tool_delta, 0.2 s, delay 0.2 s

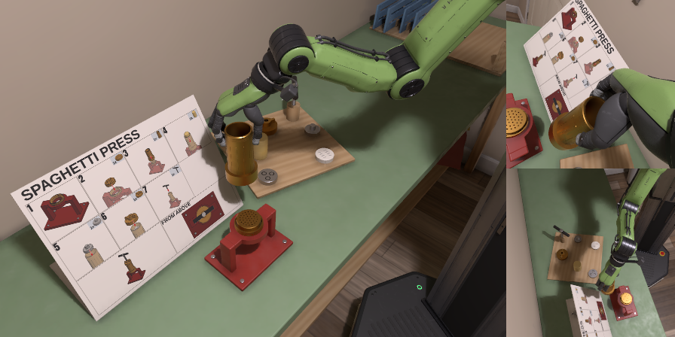R -33 554 678, 4 100 1, -100 4 7, 51, tips 15 14 124, 22 79 126, 4 79 126, -12 73 121. Base. Camera 796, 0 68 73, 100 1 0

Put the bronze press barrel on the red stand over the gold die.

R544501483496501484485t502532493i499480497m500488497r500500500 B500500500
